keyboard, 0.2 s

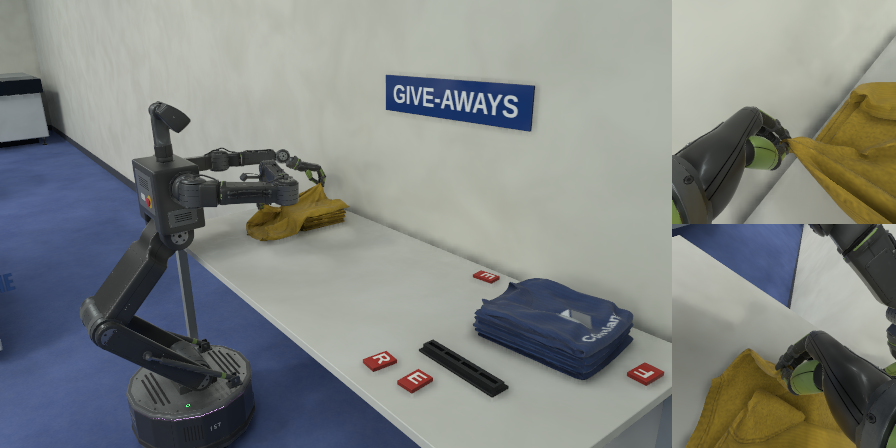R -347 723 2260, 0 100 2, -41 -1 91, 0, tips 12 52 119, 21 56 126, 1 57 126, -13 49 122, -28 52 110. L -100 703 2518, 37 93 0, -92 36 -12, 0, tips 16 -51 120, 23 -59 126, 3 -52 124, -13 -50 122, -28 -53 109. Base. Camera 828, -1 34 94, 100 3 0

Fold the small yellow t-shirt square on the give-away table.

R> d1 s2 i1 L> d7 r6 s12 i3 e1 j1
